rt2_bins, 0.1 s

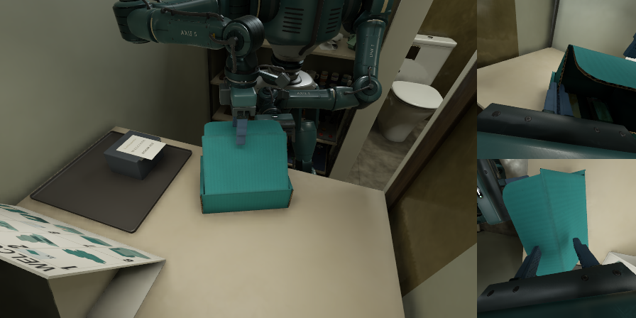R 428 -273 192, 0 -1 -100, 100 -5 1, 63. L 423 -155 108, 97 -6 -24, -6 -100 -1, 2. Base. Camera 895 -370 529, -73 15 -67, 17 98 4

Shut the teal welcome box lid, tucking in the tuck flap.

0 132 128 122 128 123 128 106 128 128 128 128 128 128 255 128 128 128
